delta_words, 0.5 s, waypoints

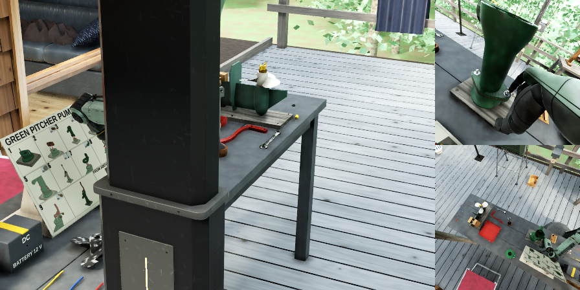R -223 884 1907, 7 97 24, 96 0 -26, 49, tips 20 11 148, 19 106 148, 8 52 89, -13 48 80. Base. Camera 1761, 0 38 92, 100 -1 0

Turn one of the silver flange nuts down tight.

R left 16 down 1 near 14 tipaway 0 close 5t498500500i500492500m500500500r500500500 B500500500
